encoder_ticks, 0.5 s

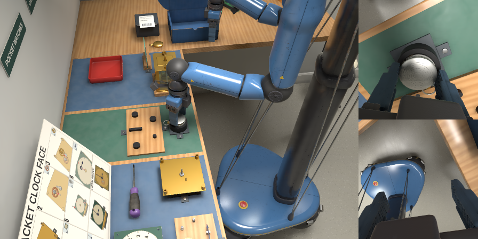R joints 13 -10 120 0 -110 -13, 358 -278 982, 0 0 -100, 0 -100 0, 94. L joints -2 -6 103 0 -97 168, 402 206 908, 1 0 -100, 23 97 1, 54. Torso joints 830. Base. Camera 172 1031 1798, 18 -66 -73, -97 -25 -1
2191,1935,3414,2048,795,1905,94,2026,1983,3217,2045,947,3963,54,830,0,0,2048

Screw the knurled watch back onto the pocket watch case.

2192,1935,3414,2048,795,1904,94,2026,1984,3203,2045,961,3917,49,830,0,0,2048
